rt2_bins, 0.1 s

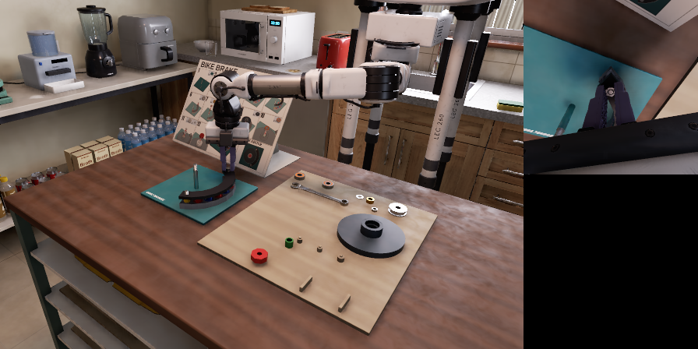R 717 -256 63, 0 0 -100, -56 83 0, 12. Base. Camera 1441 361 536, -73 -51 -46, -58 81 2

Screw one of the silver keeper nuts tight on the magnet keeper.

0 128 128 128 128 128 83 255 128 128 128
